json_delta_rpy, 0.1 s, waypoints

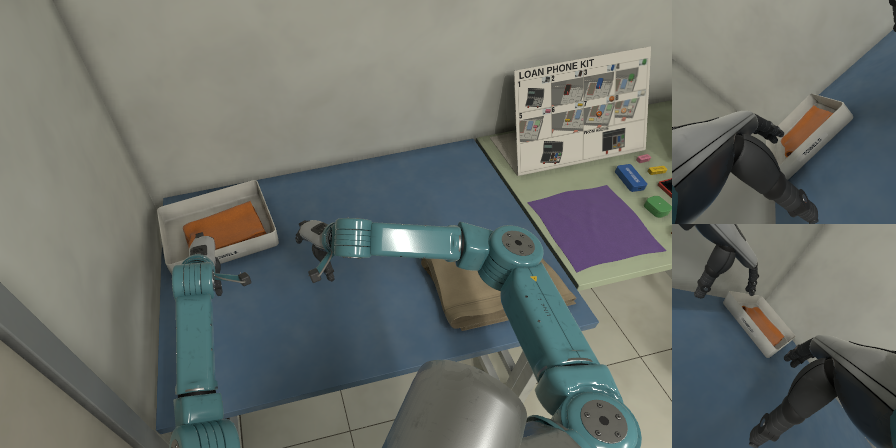R 669 -124 964, 14 0 -99, 99 5 14, 96, tips 15 -12 123, 21 106 124, 4 106 125. L 785 75 947, 27 -7 -96, -93 24 -28, 96, tips 15 12 123, 21 -106 124, 4 -106 126. Base. Camera 82 131 1781, 59 -31 -75, -52 -85 -6

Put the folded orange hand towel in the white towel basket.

{"right": {"position": {"x": 2.4, "y": 0.2, "z": -1.7}, "rotation": {"roll": 0.1, "pitch": 0.2, "yaw": 0.0}, "thumb": {"thumb_x": 0.1, "thumb_y": 0.7, "thumb_z": -0.2}, "index": {"index_x": -0.1, "index_y": 0.2, "index_z": 0.4}, "middle": {"middle_x": 0.1, "middle_y": -0.6, "middle_z": -0.1}}, "left": {"position": {"x": 1.4, "y": 0.0, "z": -1.7}, "rotation": {"roll": 0.0, "pitch": -0.2, "yaw": -0.5}, "thumb": {"thumb_x": 0.0, "thumb_y": 0.1, "thumb_z": 0.3}, "index": {"index_x": -0.1, "index_y": 0.3, "index_z": 0.6}, "middle": {"middle_x": 0.1, "middle_y": -0.5, "middle_z": 0.1}}}
